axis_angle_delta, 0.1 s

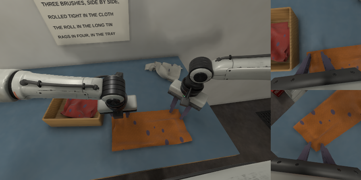R 385 -250 26, 0 0 -100, 77 64 1, 42. L 418 4 28, 24 -1 -97, -7 -100 -1, 44. Base. Head -10 50. Camera 146 -14 520, 63 -11 -77, -18 -98 0

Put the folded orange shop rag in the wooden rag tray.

right position: 0.0 0.1 1.6; rotation: -0.76 0.58 0.29 0.1
left position: 0.0 -0.1 1.6
head: -0.1 0.0
